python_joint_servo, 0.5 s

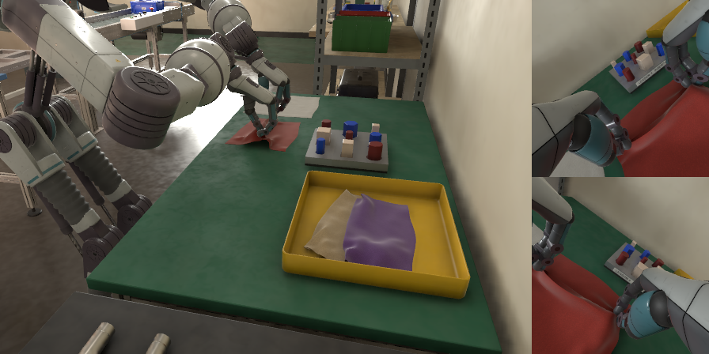R joints 86 26 -90 123 -155 94 -90, 553 86 850, -1 0 -100, 100 7 -1, 0, tips 21 66 149, 32 80 154, 6 66 150. L joints 74 75 -77 132 30 -56 64, 556 282 849, 2 0 -100, -99 14 -2, 0, tips 19 -60 150, 34 -58 152, 5 -64 155. Torso joints 470. Base. Camera 840 -1034 1303, -20 86 -47, 97 23 0
right.servo_j([1.502, 0.448, -1.571, 2.143, -2.697, 1.639, -1.573])
right.gripper.move(0.000)
right.move_thumb(0.021, 0.066, 0.149)
right.move_index(0.032, 0.080, 0.154)
right.move_middle(0.006, 0.066, 0.150)
left.servo_j([1.295, 1.316, -1.351, 2.298, 0.530, -0.974, 1.122])
left.gripper.move(0.000)
left.move_thumb(0.019, -0.060, 0.150)
left.move_index(0.034, -0.058, 0.152)
left.move_middle(0.005, -0.064, 0.155)
torso.move(0.470)
base.move(0.000, 0.000, 0.000)

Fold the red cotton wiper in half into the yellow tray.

right.servo_j([1.563, 0.446, -1.533, 2.182, -2.616, 1.687, -1.573])
right.move_thumb(0.026, 0.089, 0.135)
right.move_index(0.030, 0.059, 0.146)
right.move_middle(0.007, 0.064, 0.149)
left.servo_j([1.348, 1.342, -1.303, 2.344, 0.635, -1.026, 1.078])
left.move_thumb(0.024, -0.075, 0.143)
left.move_index(0.029, -0.049, 0.148)
left.move_middle(0.007, -0.056, 0.150)
